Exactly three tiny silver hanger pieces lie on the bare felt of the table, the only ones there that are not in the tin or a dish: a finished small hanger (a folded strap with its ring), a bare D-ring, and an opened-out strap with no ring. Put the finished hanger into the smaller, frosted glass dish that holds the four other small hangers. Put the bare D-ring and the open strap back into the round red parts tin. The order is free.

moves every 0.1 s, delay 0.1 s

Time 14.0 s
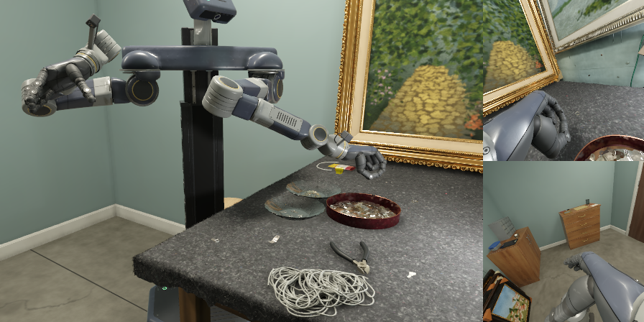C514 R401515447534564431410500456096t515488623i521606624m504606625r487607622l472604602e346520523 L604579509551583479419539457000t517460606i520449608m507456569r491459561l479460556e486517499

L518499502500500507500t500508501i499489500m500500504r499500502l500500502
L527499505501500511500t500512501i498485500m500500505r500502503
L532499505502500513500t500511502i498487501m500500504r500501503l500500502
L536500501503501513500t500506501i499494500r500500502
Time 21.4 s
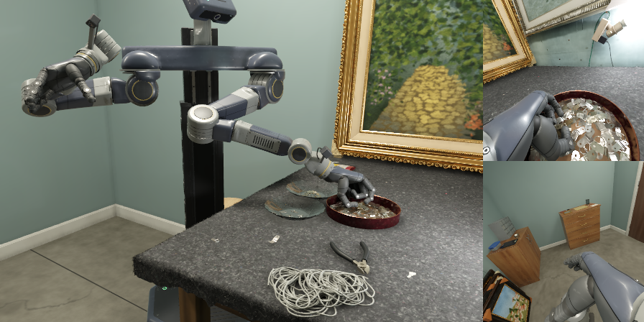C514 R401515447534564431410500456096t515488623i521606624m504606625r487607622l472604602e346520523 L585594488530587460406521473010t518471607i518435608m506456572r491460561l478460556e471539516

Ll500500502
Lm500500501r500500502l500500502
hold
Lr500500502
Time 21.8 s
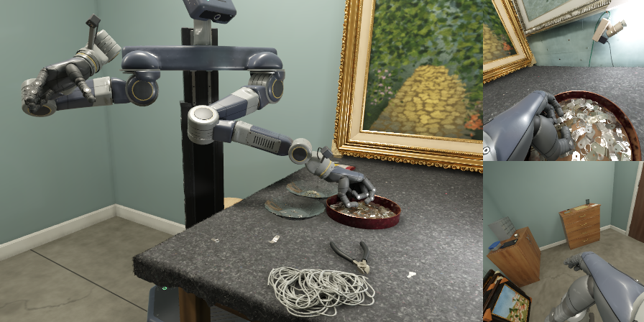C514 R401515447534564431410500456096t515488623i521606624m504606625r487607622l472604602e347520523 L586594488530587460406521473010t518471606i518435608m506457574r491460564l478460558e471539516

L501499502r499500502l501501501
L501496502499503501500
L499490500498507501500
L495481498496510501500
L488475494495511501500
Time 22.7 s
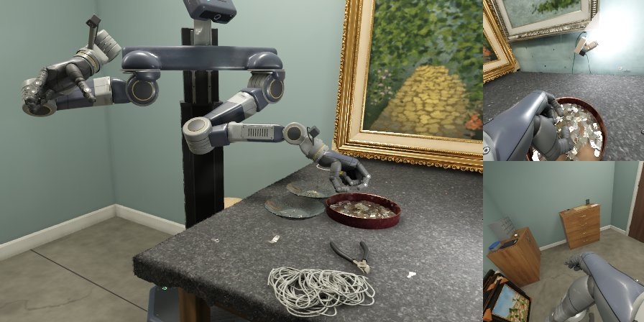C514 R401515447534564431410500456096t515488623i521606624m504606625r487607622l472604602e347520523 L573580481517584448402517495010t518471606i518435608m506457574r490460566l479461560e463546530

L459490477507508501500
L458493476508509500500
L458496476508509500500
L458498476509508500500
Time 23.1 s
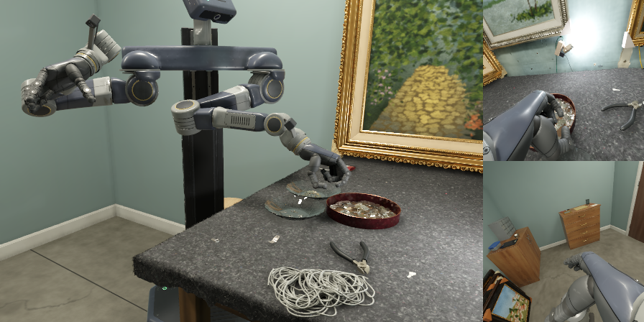C514 R401515447534564431410500456096t515488623i521606624m504606625r487607622l472604602e347520523 L557576472510589455402516508010t518471606i518435608m506457574r490460566l479461560e456534533

L458501476509508500500
L458504476508508500500
L459506476508508500500
L461508478508508501500
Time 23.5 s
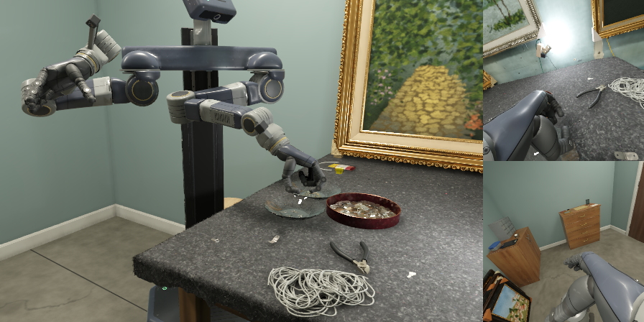C514 R401515447534564431410500456096t515488623i521606624m504606625r487607622l472604602e347520523 L537577461505594466403514522010t518471606i518435608m506457574r490460566l479461560e452528539

L466511481508508502500e500498498
L473512485506508502500e501496496
L482513490504507502500e501497496
L490512495503505502500e502500495
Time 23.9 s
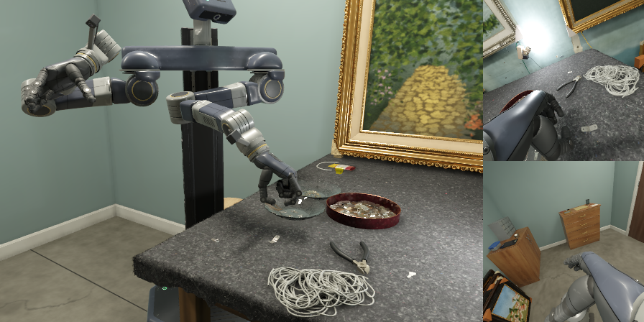C514 R401515447534564431410500456096t515488623i521606624m504606625r487607622l472604602e347520523 L522581453501597476407509535010t518471606i518435608m506457574r490460566l479461560e452528539

L495508498e501502498
L499504500500501501500
L500502501
hold
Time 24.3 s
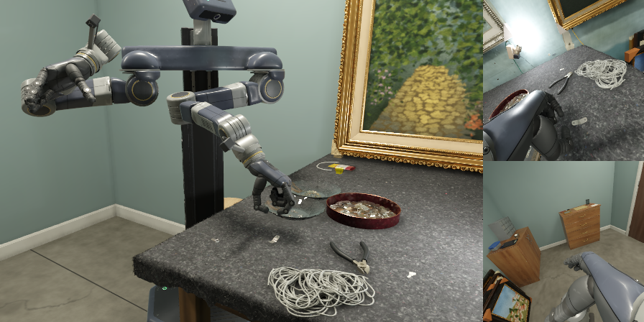C514 R401515447534564431410500456096t515488623i521606624m504606625r487607622l472604602e347520523 L519586451498598479408506540010t518471606i518435608m506457574r490460566l479461560e453529538

hold
L502505497502503500500
L502512493505505500500
L502516490506505500500
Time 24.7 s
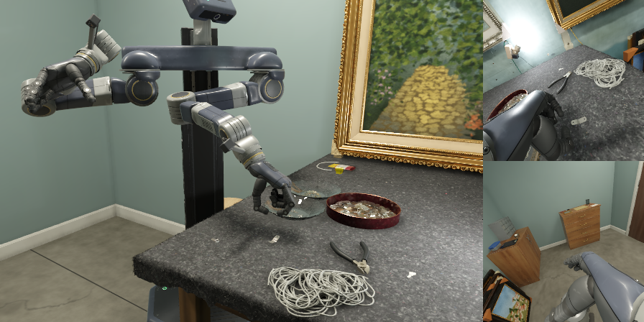C514 R401515447534564431410500456096t515488623i521606624m504606625r487607622l472604602e347520523 L519587450497598480409506541010t518471606i518435608m506457574r490460566l479461560e453529537

L502518490506505500500
L502518491506506500500
L502516492505505500500e509502485
L502513495502503500500
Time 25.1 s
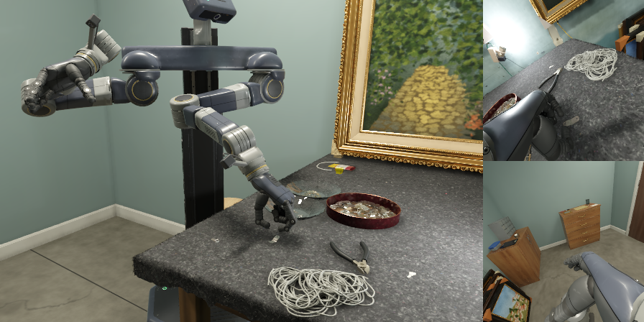C514 R401515447534564431410500456096t515488623i521606624m504606625r487607622l472604602e347520523 L519595446496599490413502549010t518471606i518435608m506457574r490460566l479461560e457531530

L501511499
L500509501
L500506501500500501500
L501503501i500501500
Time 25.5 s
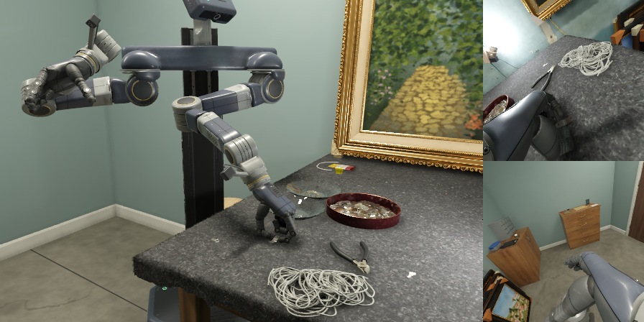C514 R401515447534564431410500456096t515488623i521606624m504606625r487607622l472604602e347520523 L519600445496600492414501551010t518471606i518435608m506457574r490460566l479461560e459533528

hold
hold
Lt500495500i500505500
hold
Li500505500
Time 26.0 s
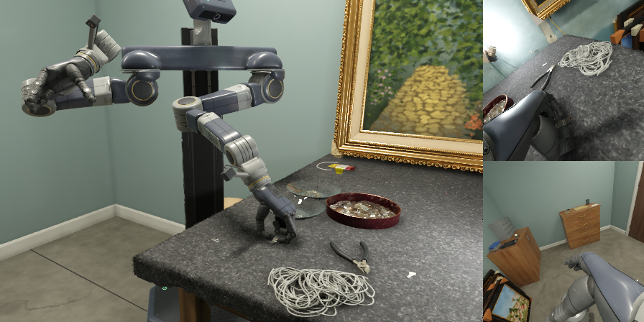C514 R401515447534564431410500456096t515488623i521606624m504606625r487607622l472604602e347520523 L520600444495600492414500551009t518470606i518436608m506457574r490460566l479461560e459533528

Li501504500
Li501504500
Lt500498501i501504501
Lt500497501i500504501
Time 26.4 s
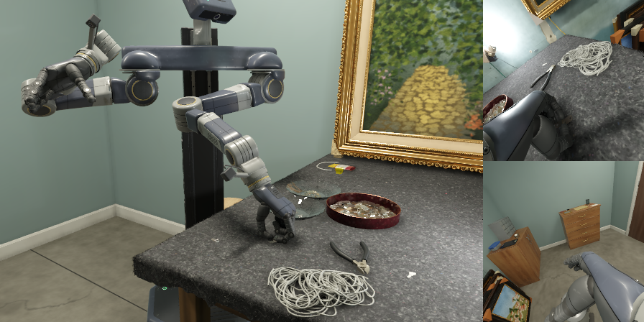C514 R401515447534564431410500456096t515488623i521606624m504606625r487607622l472604602e347520523 L519600444495600492414500552001t518466606i519443607m506457574r490460566l479461560e459533528

Lt500501500i499500500
Lt500499498i500502498m500500499r500500499l500500499
Lt500497498i500503498m500500497r500500497l500500497
L500500502l501500497
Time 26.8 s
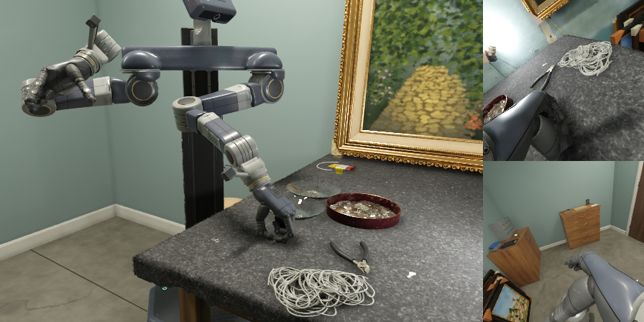C514 R401515447534564431410500456096t515488623i521606624m504606625r487607622l472604602e347520523 L519600444495600492414500552001t518466606i519443607m506457574r490460566l479461559e459533528

L500497502m500500497r500500497
L501493502i501504499m500500497r500500497l501499498
L501488502
L501486501t501496498m500500497r500500497l500500498
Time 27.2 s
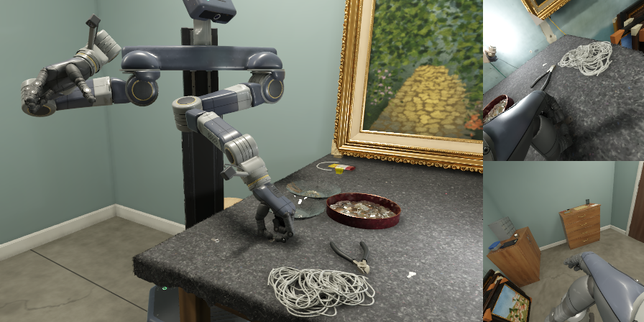C514 R401515447534564431410500456096t515488623i521606624m504606625r487607622l472604602e347520523 L519598445495600492414500551001t517466606i519443608m506457569r490460562l479460556e458531528

L501484501m500500497l500500498
L501485501e498490499
L500489501t500496498m500499498r500499498l500499498e499493499
L500494501e499495500
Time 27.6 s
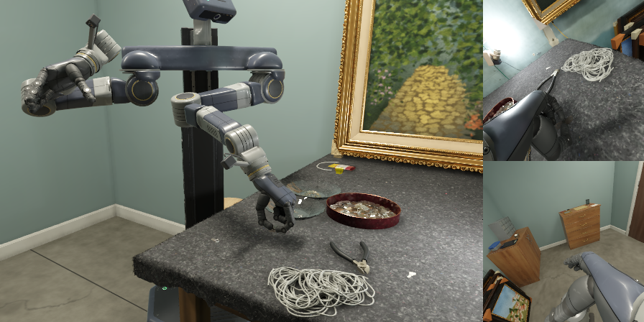C514 R401515447534564431410500456096t515488623i521606624m504606625r487607622l472604602e347520523 L519592445495600492414500551001t518466606i519444608m506457566r490460559l479460554e458528528

hold
Li500504498m500500499r500498499
hold
hold
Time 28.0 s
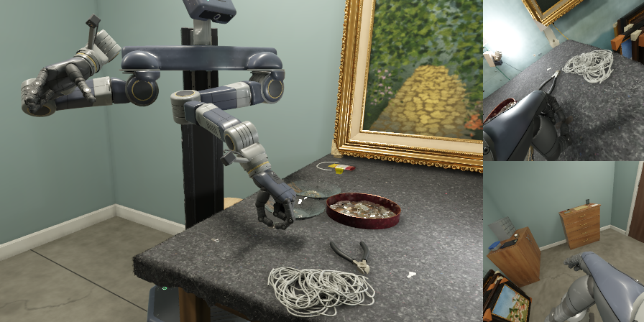C514 R401515447534564431410500456096t515488623i521606624m504606625r487607622l472604602e347520523 L519591445495600492414500551001t518466606i519444608m506456565r490459558l478459552e457527528

L503493502497504497500
L506486505494508495500t500497499i501503498
L512483510490511495500m500500502r500500501l500500501
L519483514488512494500r500501502
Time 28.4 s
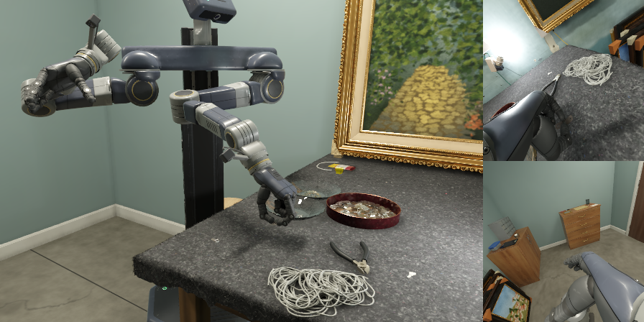C514 R401515447534564431410500456096t515488623i521606624m504606625r487607622l472604602e347520523 L521587446499599487419507558001t518466606i519444608m506456565r490458557l478459552e455525532

L525485517489512493500m500500502l501500502
L529488519490511493500m500500502r500500502e501531512
L531490520489511493500m500500501e509560517
L531490520488512493500
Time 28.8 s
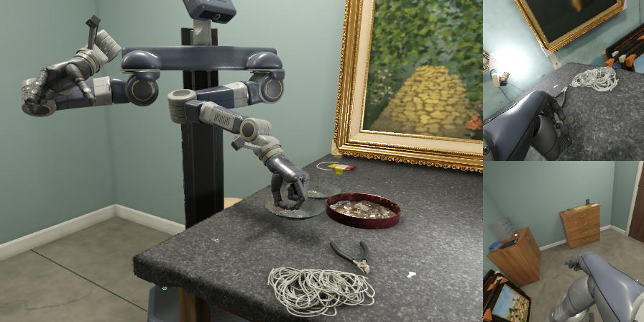C514 R401515447534564431410500456096t515488623i521606624m504606625r487607622l472604602e347520523 L533581453505595470431525568001t518466607i519444608m506456567r490458560l479459554e455538538

L531492520488513492500m500500499r500500499
L532494520488513491500t500496498i500504498l500500499
L532496521490512490500m500500499
L532497521492511488500t500495498m500500499r499499498l500500499
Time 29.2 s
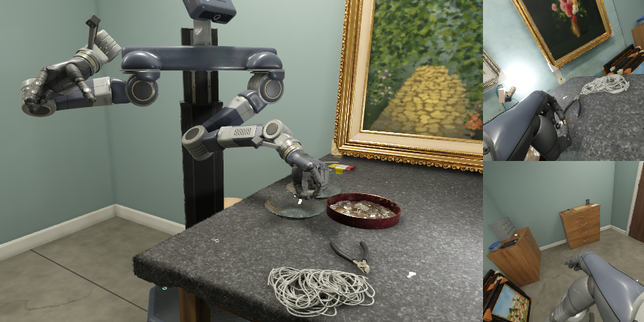C514 R401515447534564431410500456096t515488623i521606624m504606625r487607622l472604602e347520523 L547578461511588453450546574001t518466607i519444607m506456567r490458559l479459554e472569549

L533498521497510487500m500500498l500500499e553543530
L534499521504508487500e553533521
L533502520509507487500r500500499
L533505519511508487500
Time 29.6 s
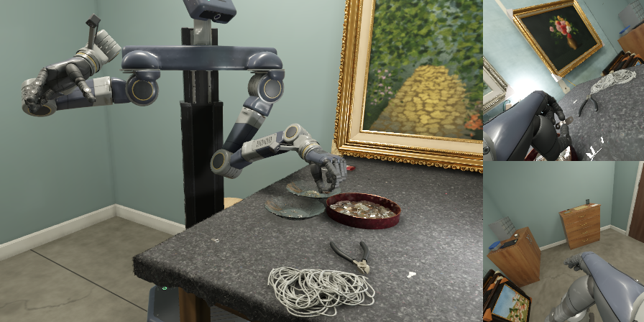C514 R401515447534564431410500456096t515488623i521606624m504606625r487607622l472604602e347520523 L560577468519584450469554578001t517466607i519444607m506456565r490458558l478459553e490582558

L532509520511508488500
L531513520512507488500
L526517516512508488500
L520520513513508489500
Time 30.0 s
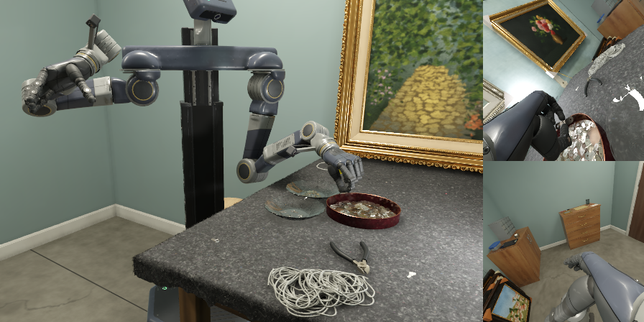C514 R401515447534564431410500456096t515488623i521606624m504606625r487607622l472604602e347520523 L576582478533587464491541591001t517466607i519444607m506456565r490458558l478459553e518589570

L512519508512507490500
L506518504511506491500
L503514502508505493500
L501510501506504495500i501503499l500500499
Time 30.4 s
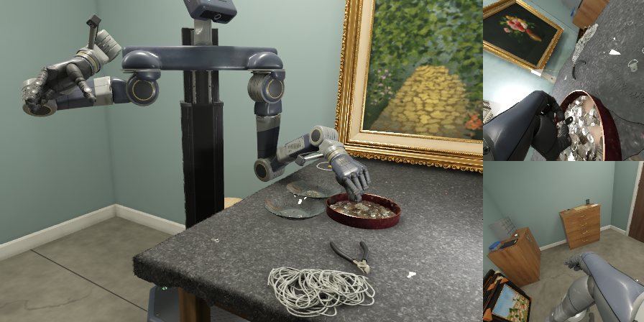C514 R401515447534564431410500456096t515488623i521606624m504606625r487607622l472604602e347520523 L580590481541587474504527596001t517466607i519444607m506456565r490458558l478459553e527589576

L501506502503503497500t500498499i500502499l500500499
L500504501501501499500t500501500i500499500l500500501
L500502501t500502500i500498500l500500501
Lt500504500i500497500
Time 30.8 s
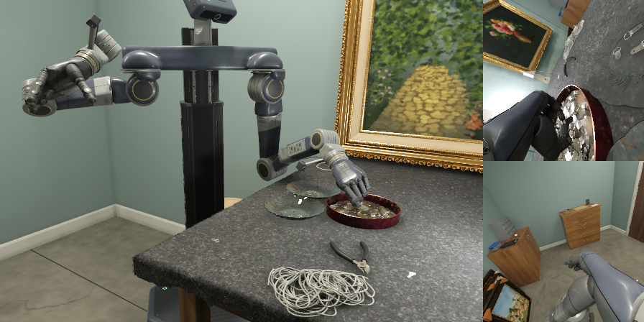C514 R401515447534564431410500456096t515488623i521606624m504606625r487607622l472604602e347520523 L581593481545587477510520597002t517466607i519443608m506456565r490458557l478459553e528588576

Lt500503500i499495500m500500503r500500502l500500502
Lt500501500m500500506
Lm500500506r500502506l501502503
Rm500497500 Li500499500m500500502l501502503
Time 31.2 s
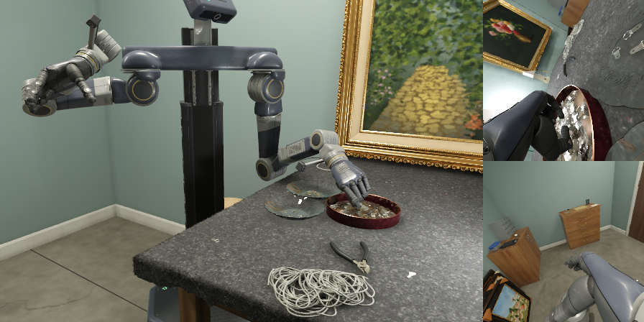C514 R401515447534564431410500456096t515488623i521606624m504606625r487607622l472604602e347520523 L581593481544587477509521597007t517469607i518438608m506456569r490458559l478459554e528589576

Ri498500500m500480498r500487501l500497502 Lm500500502r500501504l501501504
Ri496500500m501453483r500460494l502476507 Lm500500502r500500502
Ri495500500m502444459r502439468l506444494 Lr500500502
Rm502461454r503449451l507439465 Lm500500502r500500502l500500501
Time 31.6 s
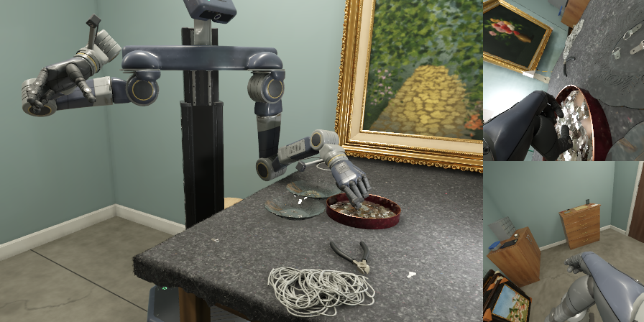C514 R401515447534564431410500456085t515488623i518605624m505570616r487578620l473589608e347520523 L581593481544587477509521597007t517469607i518438608m506456572r490460564l479461559e528589576

Ri498500500m501485467r502476453l504462454 Lm500500502
Rr501495474l501490464 Lm500500502
Rm500499496l500500488
Rt500501500i500498500r500500497l501501495 Lt500502500i499498500
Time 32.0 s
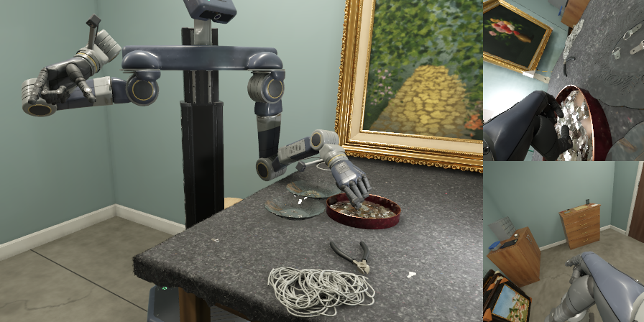C514 R401515447534564431410500456072t515488623i516605624m506544575r490540569l478538565e347520523 L581593481544587477509521597007t517469607i518438608m506457573r490460566l478461559e528589576

R506504501501499501500t500510501i500490501 L500497501498498501500t500508500i499492500
R514510501502499504500t500513501i500488501 L500493502495494502500e483502493
R523517501503499506500t500514499i499485494e506479482 L501484503492490504500e485502496
R529523501504499508500t500512493i500486488e510468476 L503476506490488505500e493500500
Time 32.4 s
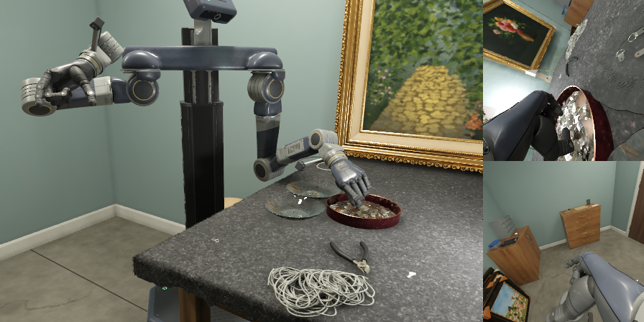C514 R405519447532567433411497455055t515499624i516594625m506543574r490540566l479539560e348516518 L581591482544587476503526597017t517476607i517430608m506456574r490460566l478461559e523589575

R535527502505499510500t500513486i501487483e517460468 L507471516490488505500e503498511
R539529503505499510500t500511484i501489488e528464456 L512468528490487505500
R541531503505499510500t501511489i500497495e538485446 L515471536492487505500
R541532502505499509500t500505495i500497499e546494446 L517475540495487504500
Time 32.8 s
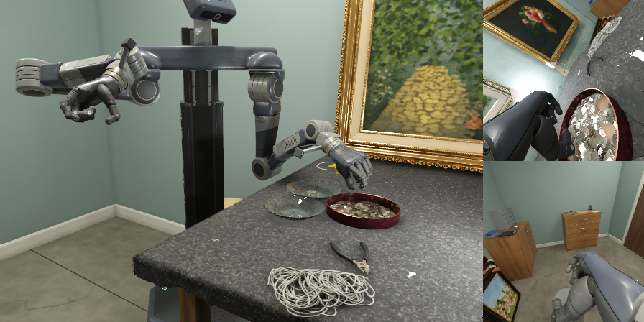C514 R420531448523575438412488453030t516515610i516576608m506543574r490540566l479539560e360503499 L584578490542586471482539590018t517476607i517430608m506456574r490460566l478461559e525588582

R541532501505499509500t500503498i500498500e551492451 L515478536497488503500
R541531501506498509500t500501499i500498499e554487459 L512480531497490502500
R541531502507497506500t501500500i500499500e549495468 L509483523498493501500
R541531502508495501500t500501500i500498500e540511476 L506487516
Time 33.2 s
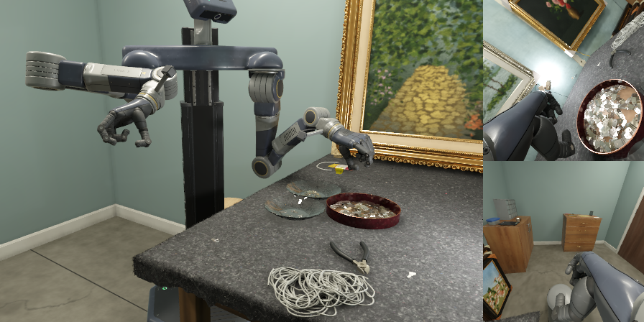C514 R436544448514582444415481451025t516519606i516574608m506543574r490540566l479539560e377500484 L590569503543586473467543584019t517476607i517430608m506456574r490460566l478461559e524587583

R541532501509495500500t500503499i500496499m500500497r500501498l500500498e535519479 L502493508500499500500
R540531501509495502500t500499500i500499500m500501500r500500501l500500499e538519482 L501497504
R540531502509495503500t501500500i500501500m500500501r500500501e539518485
R541531502510496503500t500500501l500500501e540518489
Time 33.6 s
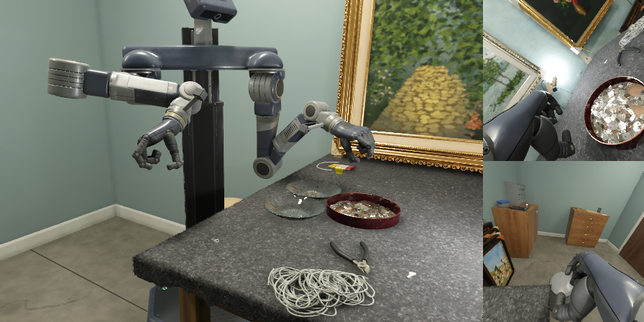C514 R456561449514589457420485442023t516520606i517572607m506544573r490540565l479539559e399508473 L592566508544586474464543583019t517476607i517430608m506456574r490460566l478461559e525587582

R541531501510496503500e539518491
R540531501509495503500e538518495
R536529501508496502500e534515497
R530526501508496502500
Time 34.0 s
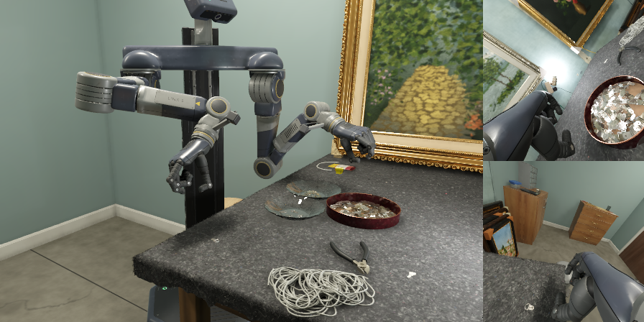C514 R474575449512595472424490435023t516521607i517573607m506543575r490540566l478539560e417515470 L592566508544586474464543583019t517476607i517430608m506456574r490460566l478461559e526588582

R522520501507496501500
R514516501506497499500 L499499501
R507511501
R502507500501499499500
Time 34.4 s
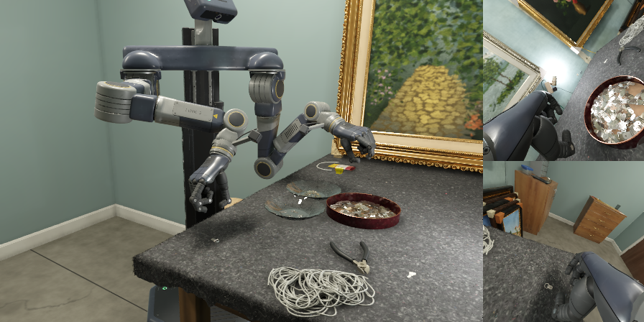C514 R483583450512598481427496431023t516521607i517573607m506543575r490540566l478539560e422519471 L592566507544586474464543583019t517476607i517430608m506456574r490460566l478461559e526588583

R500503500
hold
hold
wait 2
R499499502 L498499501
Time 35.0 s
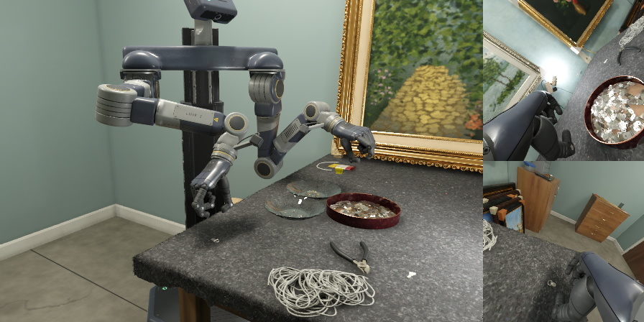C514 R484585450513598482428497431023t516521607i517573607m506543575r490540566l478539560e422521471 L592566508544586474464543583019t517476607i517430608m506456574r490460566l478461559e526588583

hold
L498500501
R499499501
hold
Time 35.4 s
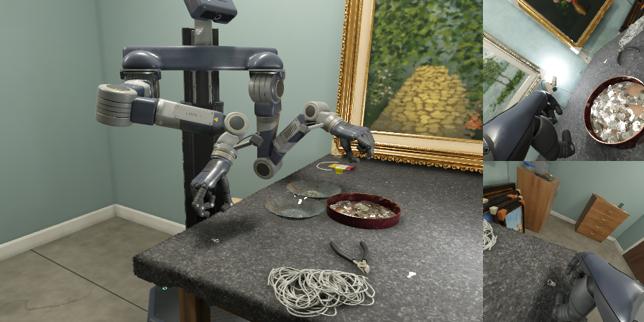C514 R484585450513598482428497431023t516521607i517573607m506543575r490540566l478539560e422521471 L592566508544586474464543583019t517476607i517430608m506456574r490460566l478461559e525588582

Rt500502499i500499500
R499503498502500501500t501505499i501490500
R499509496504500502500t501505500i501493501
R499515494505500502500i501495500
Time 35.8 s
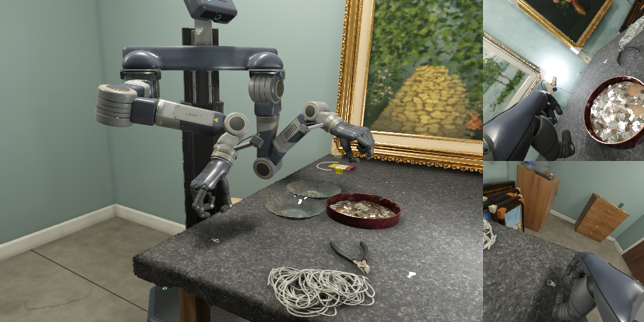C514 R483587449511598485428498431016t517525606i517567608m506543575r490540566l478539560e422521471 L592566508544586474464543583019t517476607i517430608m506456574r490460566l478461559e525588582

R498518492505499503500i500497500e505506501
R498518492504499503500t500501500e505504501
R499517494504500503500t500502500i500498500
R499514496503500502500t500504500
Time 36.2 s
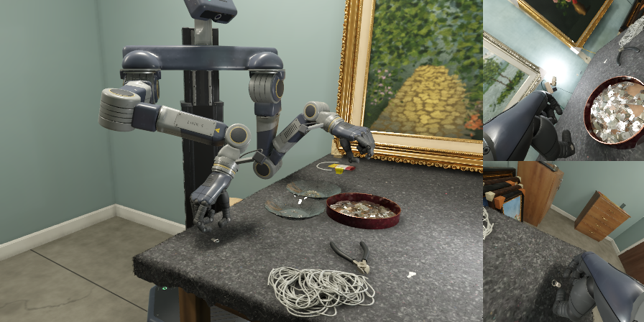C514 R483595446506600493428499430012t517527607i518564608m506543575r490540566l478539560e425524471 L592566508544586474464543583019t517476607i517430608m506456574r490460566l478461559e525588582

R499512499t500502499i500497499m500500499r500500499l501500499
R499510501t500500499i500499500l501500500
R499507501t500500499i500498499
R499503500t500501500i500501500m500500501r500500501
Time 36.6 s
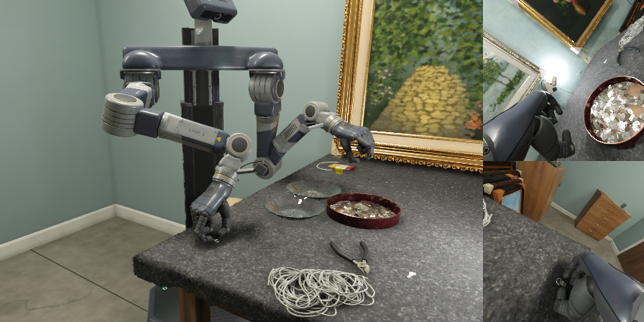C514 R483600446506600494428500430010t517529606i518563608m506543573r490540566l479539559e425527472 L592566508544586474464543583019t517476607i517430608m506456574r490460566l478461559e525588582

hold
Ri500499500
Rt500502499i500497499m500501498r500500498l500501498
Rt501503499i501496499m500500497r500500497l500500497
Ri501496499m500500497r500500497
Rt500502500m500500497r500500497l501500497
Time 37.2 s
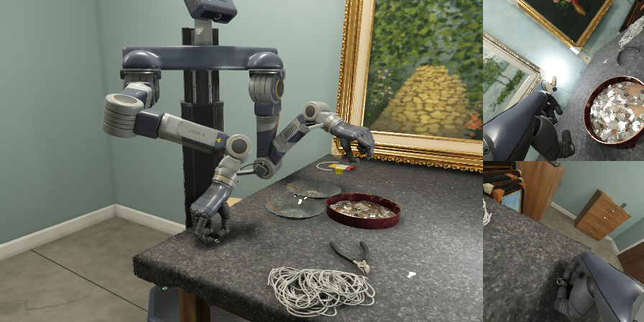C514 R483600445506600494428500430006t517531605i518561607m506543572r490540565l479539558e425527472 L592566507544586474464543583019t517476607i517430608m506456574r490460566l478461559e525588582

R500498501t500502500i500498500m500500497r500500497
R500495501t500502500i500498500m500500497r500500497l501501498
R499490501t500502500i500498500m500500497r500500497l500501498
R499491501t500501501i500500501m500500505r500500504l500500504
